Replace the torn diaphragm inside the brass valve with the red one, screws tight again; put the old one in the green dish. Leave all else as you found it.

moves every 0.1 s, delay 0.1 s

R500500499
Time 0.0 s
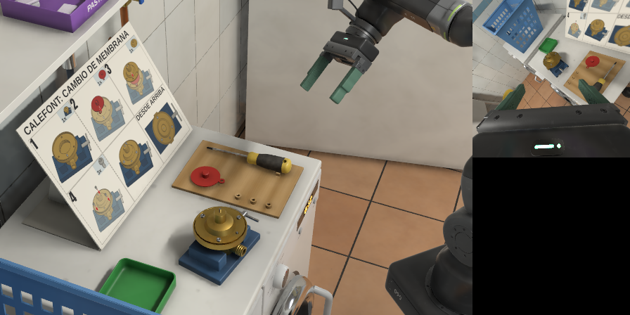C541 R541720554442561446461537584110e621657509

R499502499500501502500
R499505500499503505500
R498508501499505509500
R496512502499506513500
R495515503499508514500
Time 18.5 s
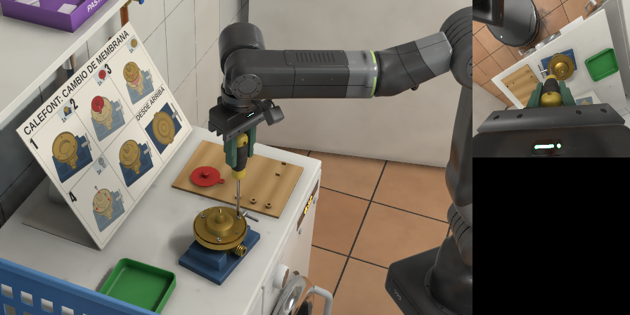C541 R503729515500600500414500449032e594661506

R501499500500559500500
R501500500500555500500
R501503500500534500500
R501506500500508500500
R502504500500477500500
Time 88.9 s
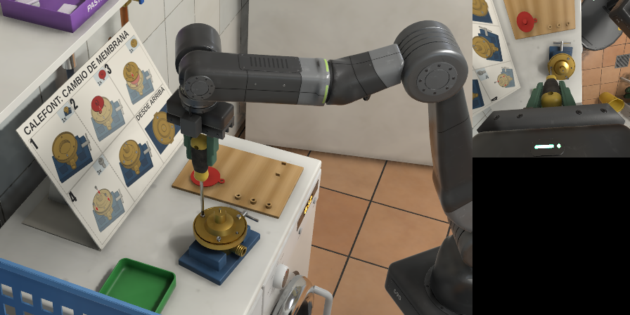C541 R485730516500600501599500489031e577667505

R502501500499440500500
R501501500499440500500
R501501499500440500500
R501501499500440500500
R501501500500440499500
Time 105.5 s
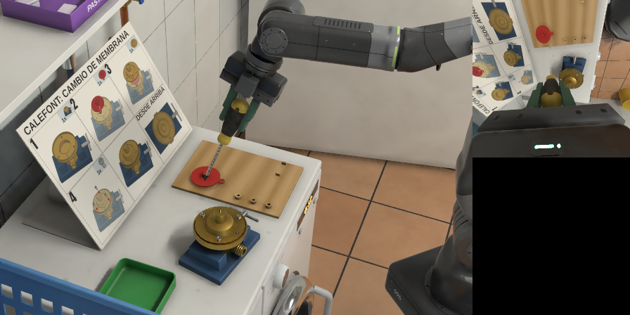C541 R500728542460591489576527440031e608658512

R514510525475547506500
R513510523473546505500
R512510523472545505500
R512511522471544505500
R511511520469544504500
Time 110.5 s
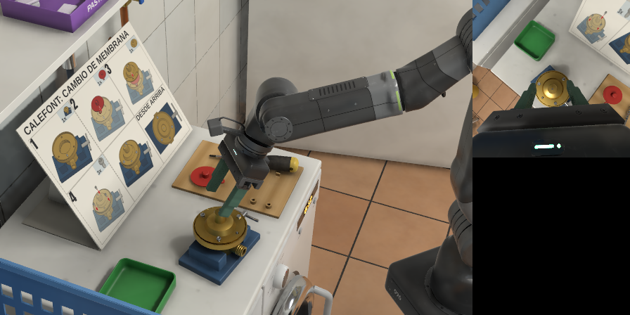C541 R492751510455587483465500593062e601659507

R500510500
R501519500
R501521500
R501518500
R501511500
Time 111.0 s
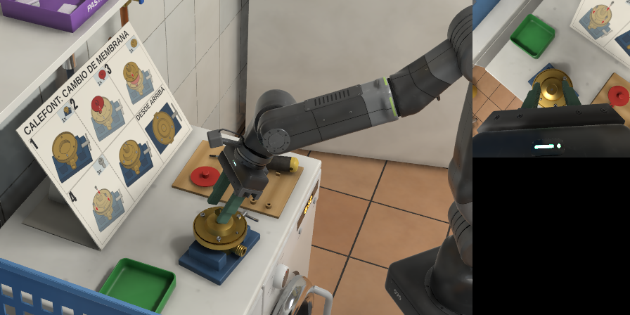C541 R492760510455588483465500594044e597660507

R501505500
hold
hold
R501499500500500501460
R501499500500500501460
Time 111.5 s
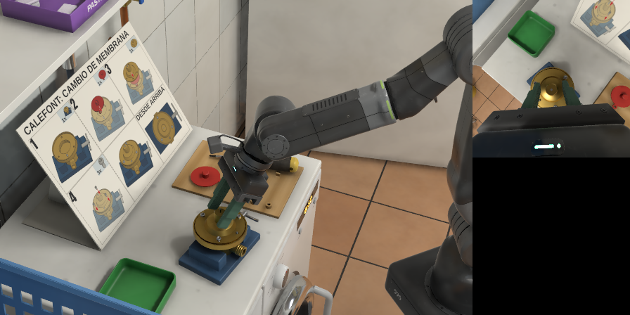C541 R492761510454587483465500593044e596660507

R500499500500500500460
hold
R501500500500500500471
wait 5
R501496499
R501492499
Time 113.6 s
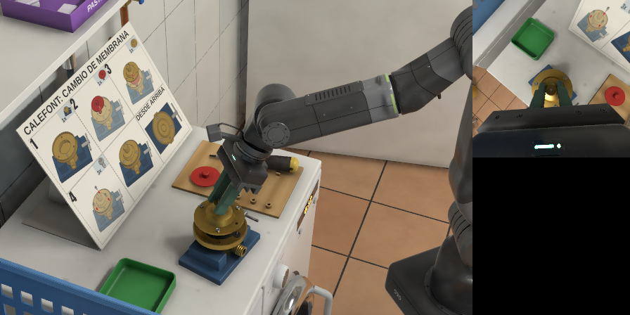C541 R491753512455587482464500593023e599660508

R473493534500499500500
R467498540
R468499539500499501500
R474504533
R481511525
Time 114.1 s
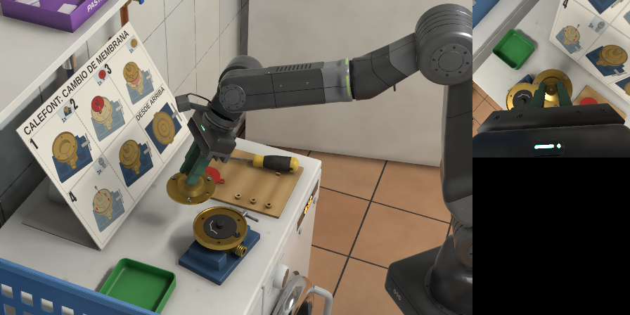C541 R473754532455587481462500593023e582665514

R488523515500499500500
R494533508
R499541503
R502542500500499501500
R502532499
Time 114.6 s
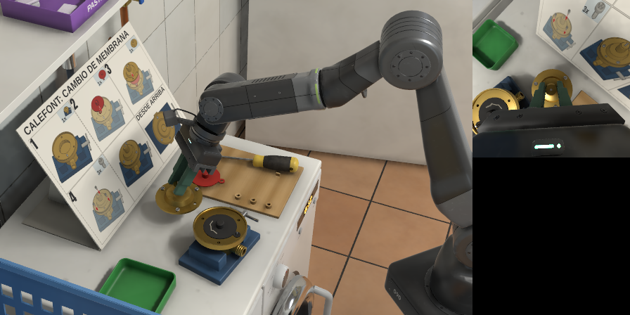C541 R470772536455587480461500592023e570671518

R502518499
R502509499
R502506500
R502504500
R501504499500500500523
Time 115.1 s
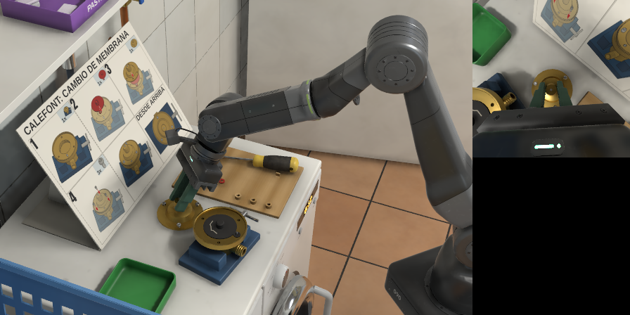C541 R470779536455587480460500592023e567673519

R501502499
hold
hold
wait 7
R502498499
hold
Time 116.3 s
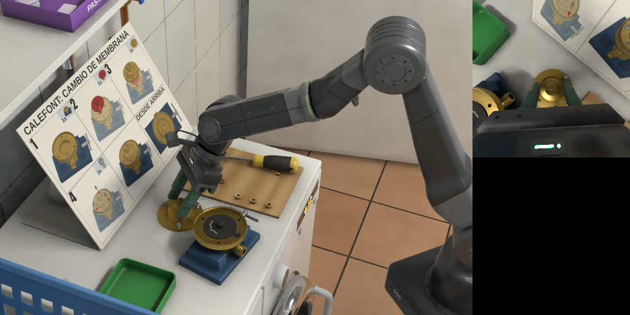C541 R470780536455587480460500592046e566673519

hold
hold
R501480500
R501461499500500500505
R505455495
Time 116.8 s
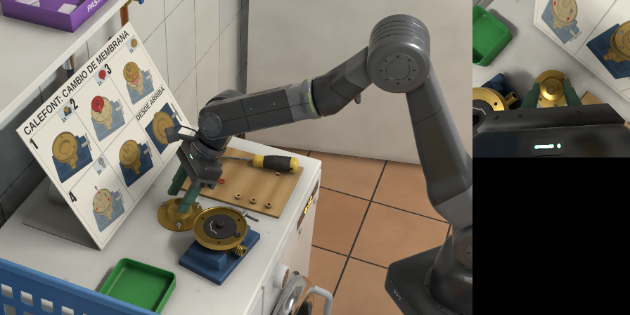C541 R470772535455587480460500592046e570671518

R509461490500500500514
R516469481500501501500
R523478472
R529486465500502501500
R531492462499502501500
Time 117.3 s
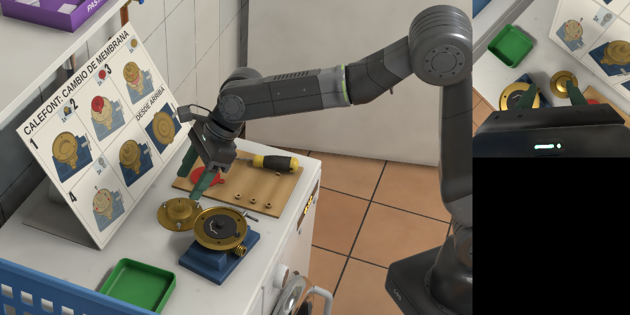C541 R480757524454587481462500593060e587663512

R532496461499502502500
R530498464
R519499478
R507499493
hold
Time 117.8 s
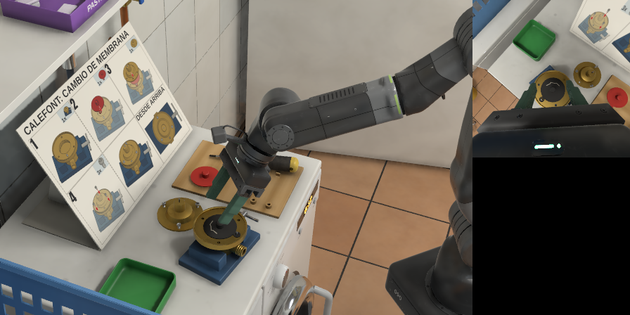C541 R492756510452586481464500593060e600659508

hold
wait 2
R500500500
hold
R500500500
hold
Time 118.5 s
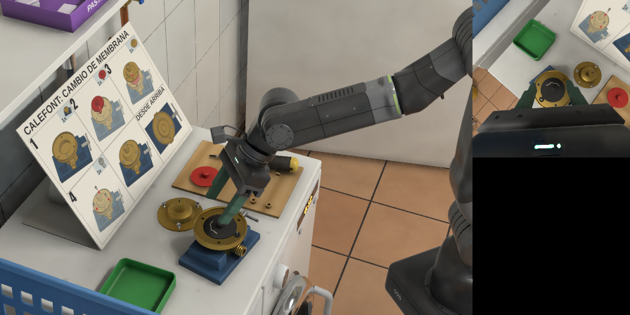C541 R492756510452586481464500593060e600659508

hold
R501510500500501500470
R501521501
R501523500
R501519500
R501512500
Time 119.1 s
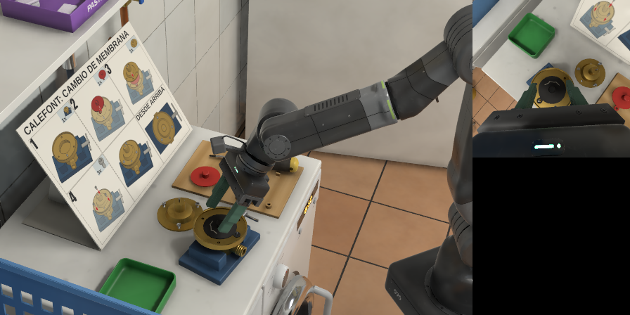C541 R492764510452586482465500594052e595661507

R501506500
hold
hold
R500499500500500501470
hold
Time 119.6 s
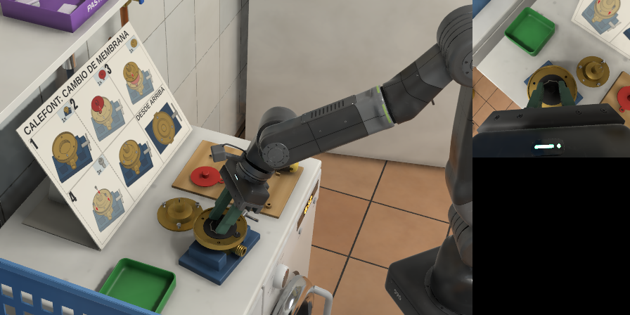C541 R492767510452586482465500594020e594661507

hold
hold
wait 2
R501491499
R501484499500499500500
R498480497
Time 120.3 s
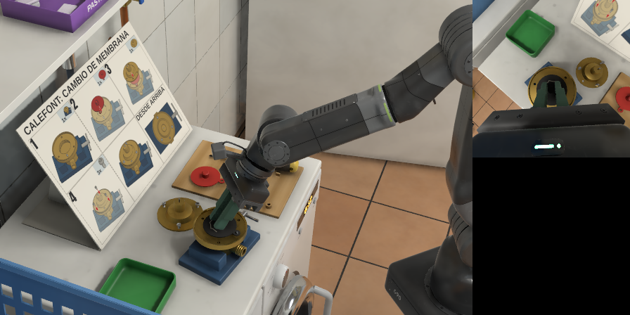C541 R492763510451585481464500593015e596660507

R492482494500498500500
R479487484500497500500
R466494475500496500500
R459498470500496500500
R458499469500496500500
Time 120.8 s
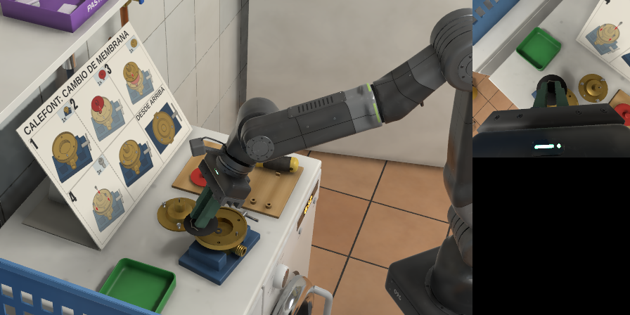C541 R478758500453586479459500591015e587663505

R459499470500496500500
R459500470500496501500
R460501471499496501500
R464504473499496501500
R474510480500497501500
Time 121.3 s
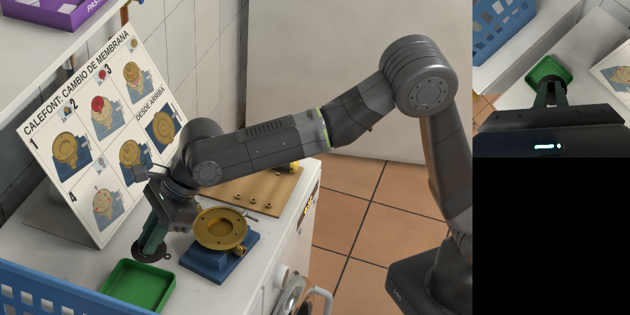C541 R456759484455586475452500588015e568672498

R485518488500497501500
R494528495
R499534499500498500500
R501524500500498500500
hold
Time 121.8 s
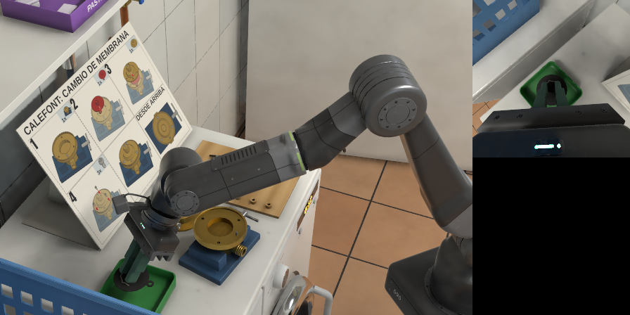C541 R451773481456586473448500586015e559678496

hold
hold
R502508500
R502517500
R502521499
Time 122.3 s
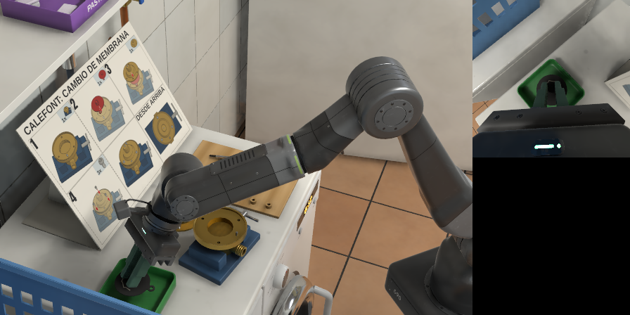C541 R452777481456586473448500586015e558679496

R502519499
R502513500
R501506500500500500519
R501501500
hold
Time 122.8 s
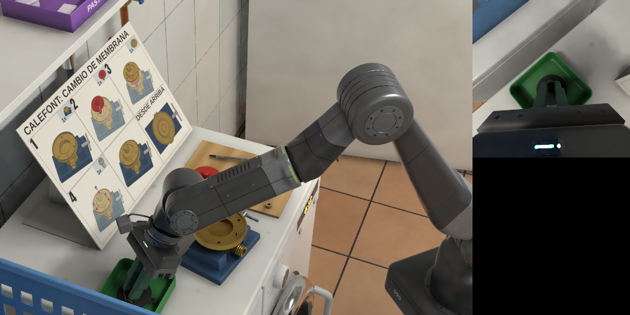C541 R452783481456586473448500586015e556681495

hold
hold
hold
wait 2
R501487500
R501475500
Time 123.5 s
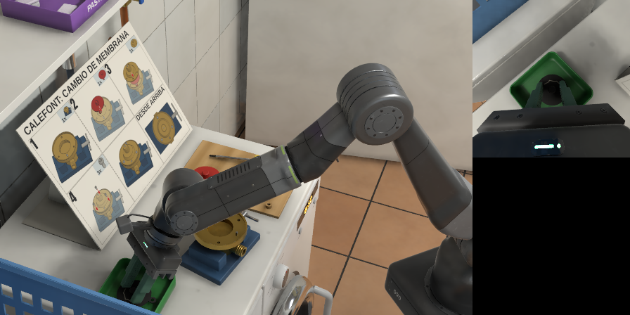C541 R452783481456586473448500586034e556680496

R502467501
R502467503500501500506
R505474512
R510484523500500500516
R514491535500500500500
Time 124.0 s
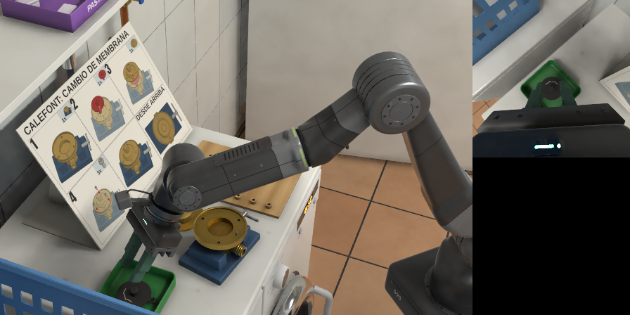C541 R453768484455586474449500586046e563675499

R518496543500501500510
R519499547
R519500547
R520500547501501499500
R520499548
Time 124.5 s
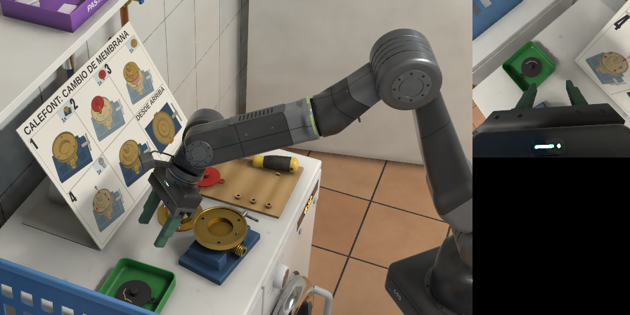C541 R462767508455585474450500587060e570670509

R520499548
R519499547500501499500
R519499547
R519499547
R520499547501501500500
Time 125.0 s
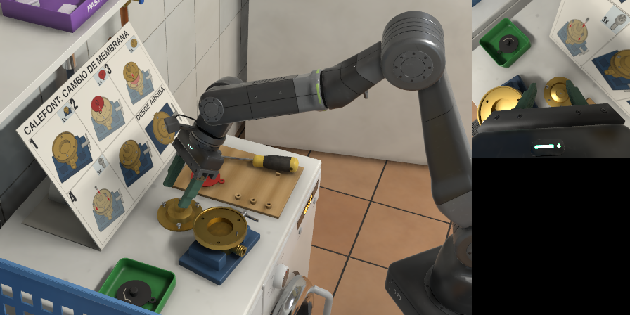C541 R472766535456586475451501587060e574669520

R520500547
R520501546
R518502543500501499500
R513507530
R507512515
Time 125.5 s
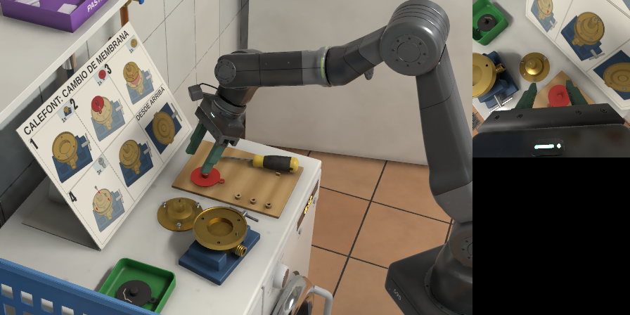C541 R482767560456586476453500588060e575670529

R503509505
hold
hold
hold
hold
R500511500500500500470
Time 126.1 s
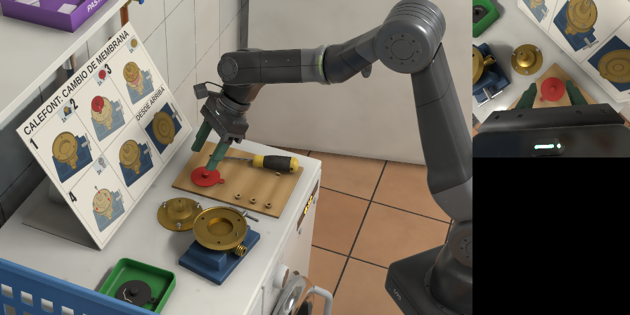C541 R483771562456587476453500588060e574671530

R500522500
R501524500
R502520499
R501512499
R501505499
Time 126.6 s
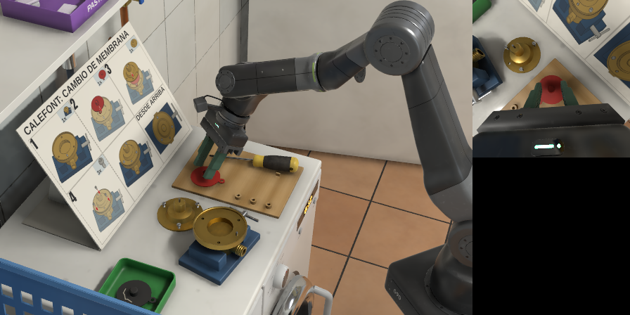C541 R483781562456587476453501588030e569674533

R501501500
hold
R501499500500500500470
R501499499
hold
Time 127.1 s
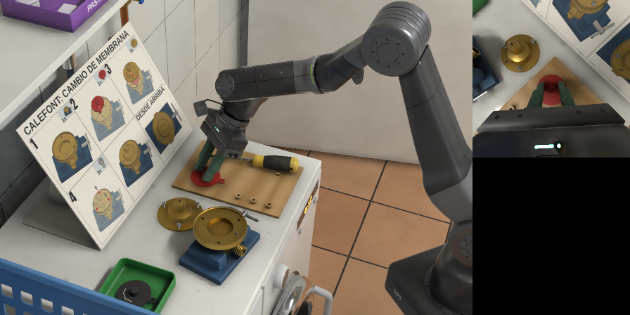C541 R483782562456587476453501588030e569674533

hold
hold
hold
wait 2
R501483499
R501467498
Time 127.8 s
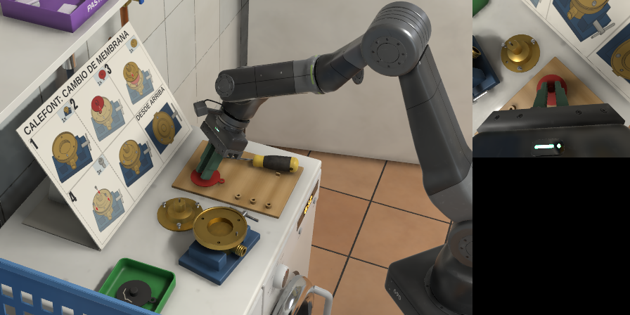C541 R483779562456587476453501588015e570673532

R502464492
R503471484500501500500
R505477472500503500500
R507480462500503500500
R508482457501503500500
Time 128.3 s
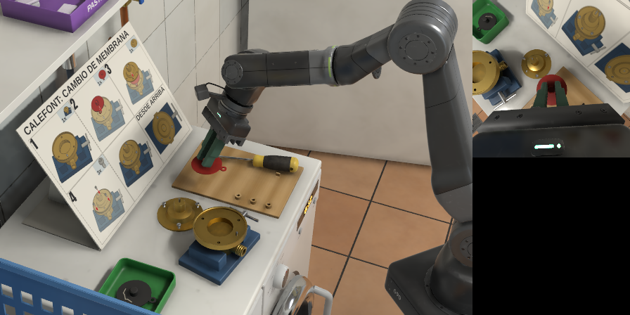C541 R485764551455587478455500590015e581666523

R508485455500504500500
R508488454500504500500
R508492454500504500500
R508495453499504501500
R508498453499503501500
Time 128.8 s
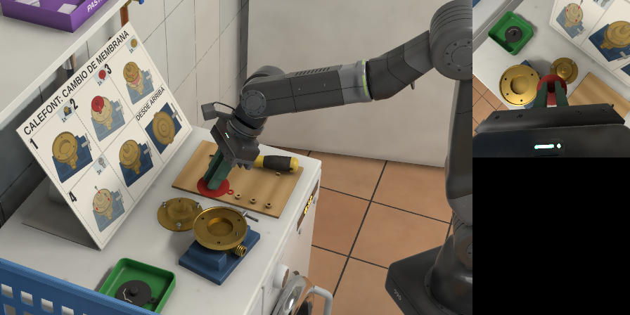C541 R489759526454587481463500593015e593661512

R508501457500503500500
R507503463500504500500
R505508477500504500500
R502510490500503500500
R501507497
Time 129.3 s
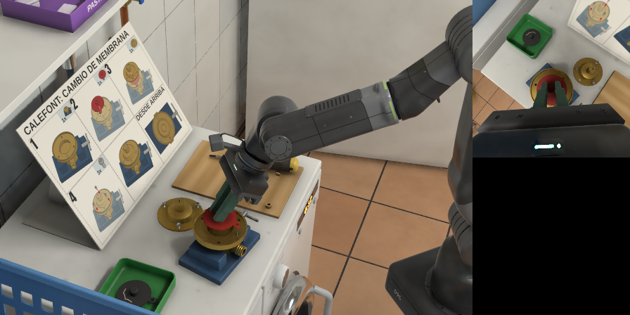C541 R492762510452587485469500595015e596660507

hold
R501500500
hold
hold
R501503501
R501507501
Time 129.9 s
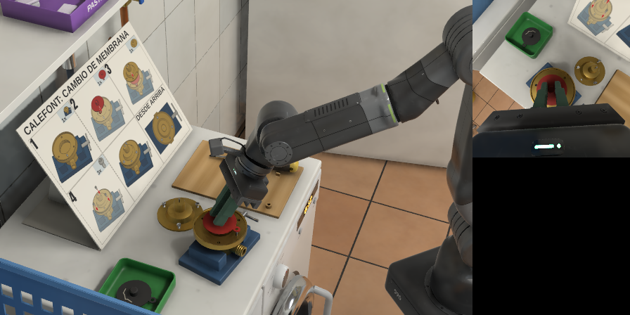C541 R492764510452587485469500595015e596660507

R500508501
R500508500
R501506500
R501505500
hold
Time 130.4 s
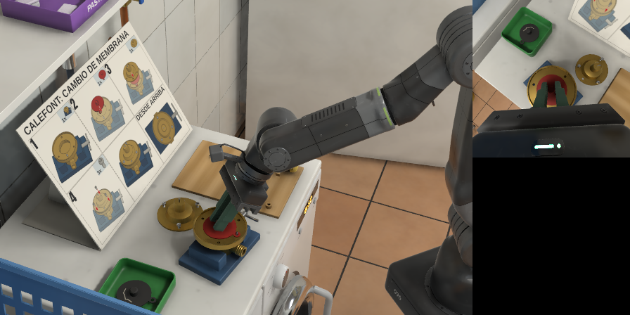C541 R492767510452586484469500595015e593661507

hold
R500503500500500500519
hold
hold
R500502500
hold
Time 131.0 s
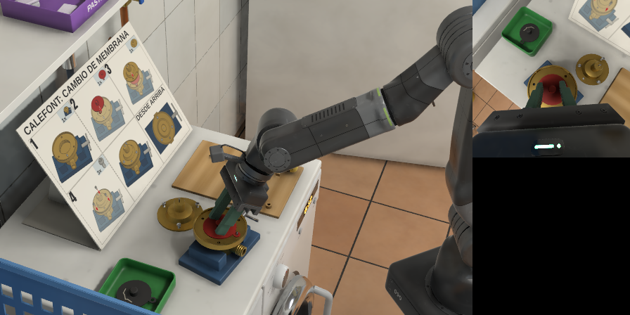C541 R492767510452586484469500595033e593661507

hold
R500495500
R499488501
R497482504
R494482509500499500526
R483488521500498500500
R473494533500497500500
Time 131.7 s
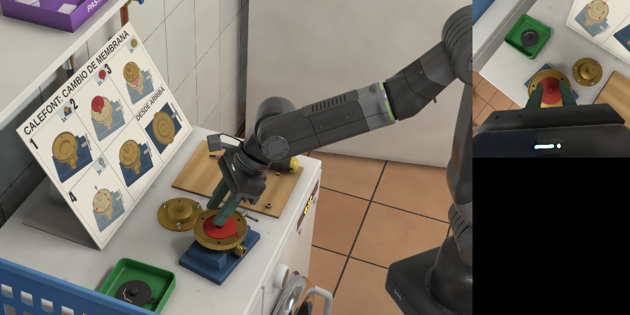C541 R489760513452586484468500595036e593661508

R468499539500497500500
R468500539500497500500
R473504533500497501500
R479510526501497501500
R489519515
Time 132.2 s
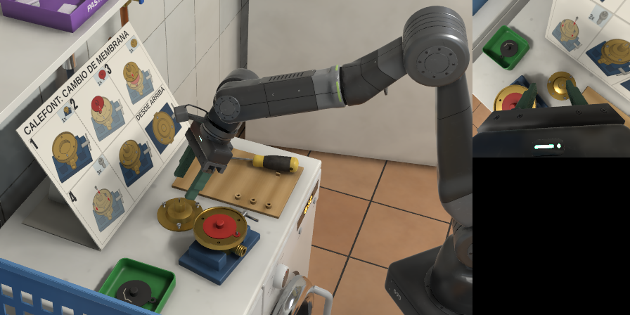C541 R473761532453586481463501593060e576667516

R496524506500498500500
R500515500
R501504499
R502499499
hold
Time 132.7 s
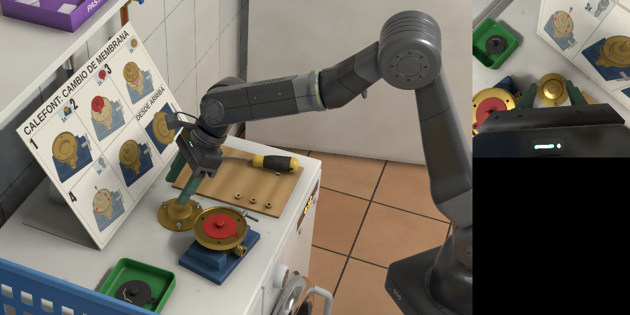C541 R470769535454586480460500592060e572670518

R501501500500500501484
R501510500
R502520500500501500500
R501523500
R501519500
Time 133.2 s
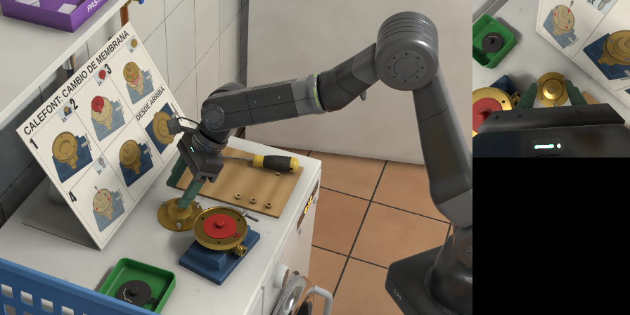C541 R470776535454586480461500592044e569672518

R501512500
R502505499
R502501499
hold
hold
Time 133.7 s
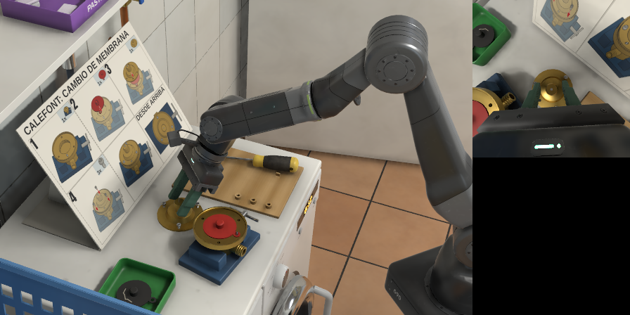C541 R470780536453586480461500592044e567673519

R501499500500500500460
R501499499500500500460
R501499499500500500460
hold
R501498500500500500465
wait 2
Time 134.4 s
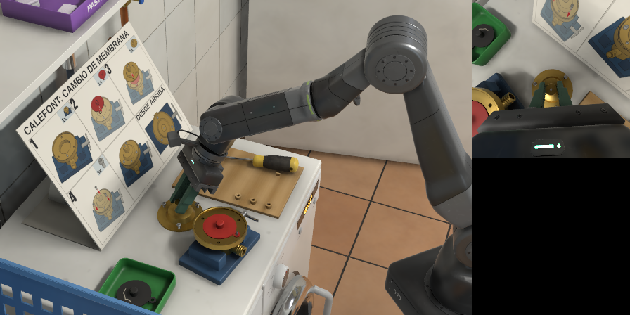C541 R470780536454586480461500592023e567673519

hold
hold
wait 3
R502497499
hold
hold
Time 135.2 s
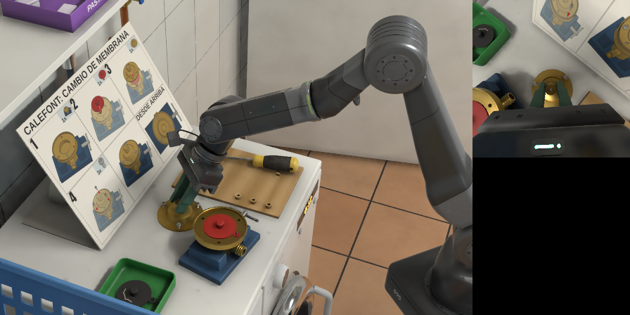C541 R470780535454586480461500592023e567673519

hold
R502480500
R502461500
R502453499
R502455498
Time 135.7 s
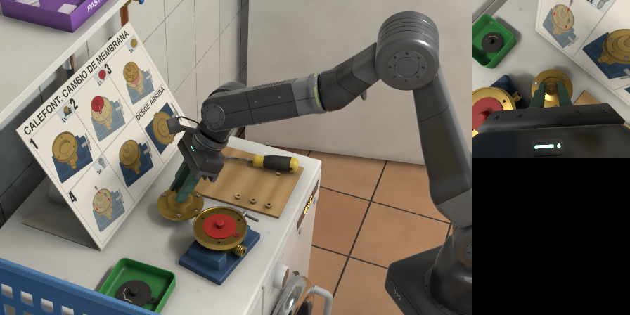C541 R471767535454586480461500592023e573669517

R505460494
R510468488
R518479479
R525488471500501501500
R530493465
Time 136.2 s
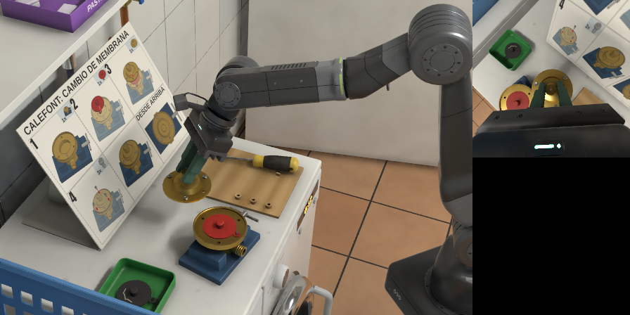C541 R478753527453586480462500592023e586663513

R532497462500501500500
R530501464500502500500
R526504470
R516509482500501500500
R507512492
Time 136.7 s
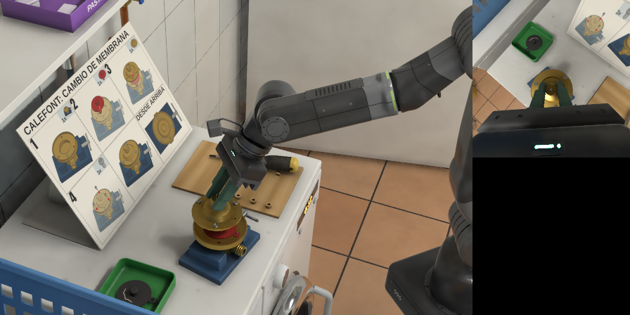C541 R492755510452586482464499593023e600659508

R502509498
hold
hold
R502498500500501500500
hold
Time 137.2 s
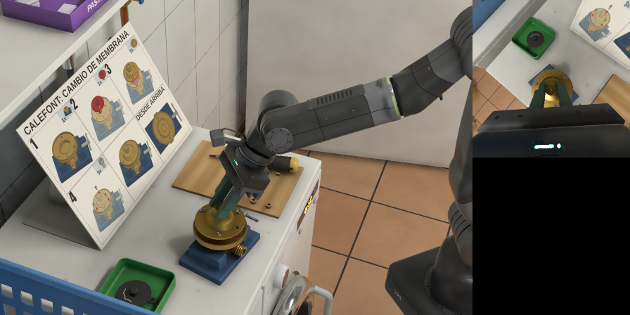C541 R492757510453586482465500594023e599660507

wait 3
R500499500
hold
hold
R501499500
hold
hold
R502501500
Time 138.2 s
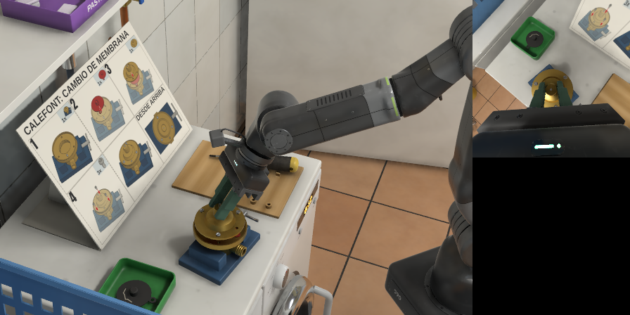C541 R492758510453586483465500594023e599660507

R502504500
R502506500
R501505500
R501503500
R501502500
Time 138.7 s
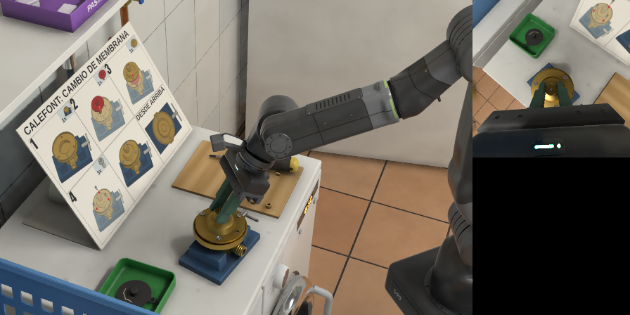C541 R492761510453586483465500594023e597660507

hold
hold
R501500500500499500527
hold
hold
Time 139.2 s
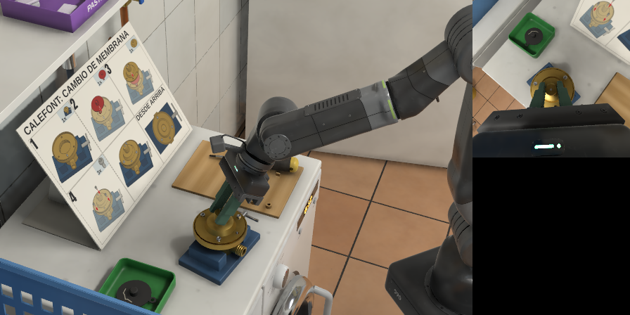C541 R492761510453586482464500593023e597660507

hold
hold
hold
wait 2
R501484500
R503469502500501500500
